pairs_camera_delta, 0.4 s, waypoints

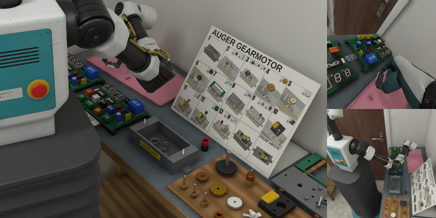R -178 -159 1892, -6 81 58, -92 -27 28, 13, tips 15 27 124, 15 67 125, 7 44 70, -10 41 63, -21 39 56. Base. Camera 1039, 6 -81 -58

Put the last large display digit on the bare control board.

position x=+14 y=+48 z=-66 rotation rx=+2.0 ry=-31.9 rz=-22.5 grip=-13 thumb thumb_x=+0 thumb_y=+5 thumb_z=-1 index index_x=+0 index_y=-4 index_z=-1 middle middle_x=+0 middle_y=+0 middle_z=+0 ring ring_x=+0 ring_y=+0 ring_z=+0 little little_x=+0 little_y=+0 little_z=+0 | base forward=+0 left=+0 turn_left=+0.0
